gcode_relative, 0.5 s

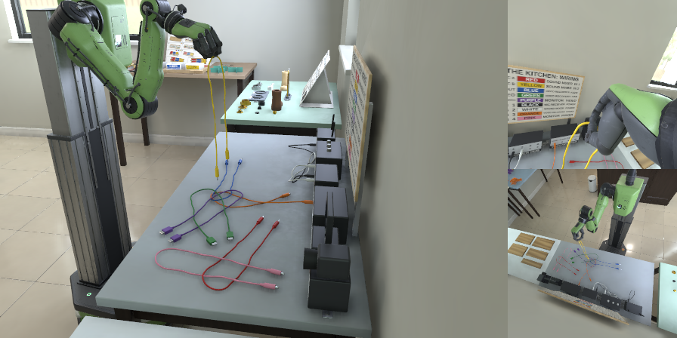R 575 -187 489, 45 19 -87, 83 -44 33, 0, tips 17 36 106, 20 48 108, 7 45 63, -10 43 55. Base. Camera 1038 -1264 663, -28 87 -41, 95 31 0

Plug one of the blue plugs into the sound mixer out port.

G4 P0
